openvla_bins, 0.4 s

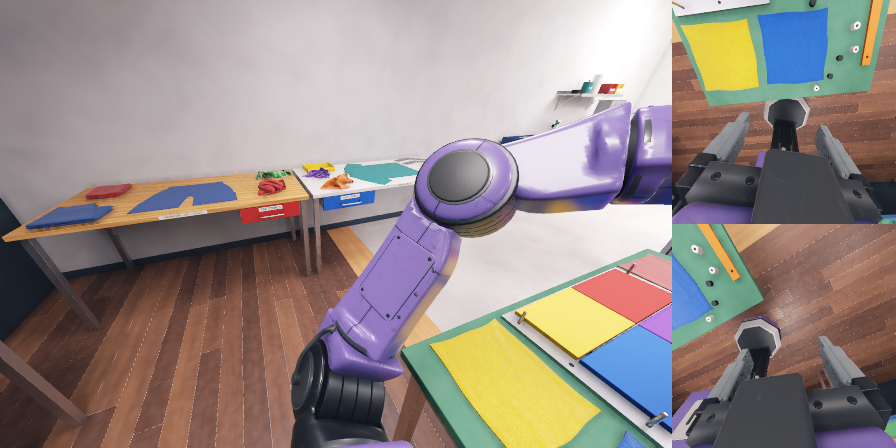R 431 394 -277, 0 88 48, 7 48 -88, 94. L 403 156 136, 0 88 48, 7 48 -88, 94. Base. Head 86 29. Camera 599, 0 -88 -48

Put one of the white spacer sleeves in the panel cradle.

128 128 128 128 128 128 255 128 128 128 128 128 128 255 176 131 154 128 128
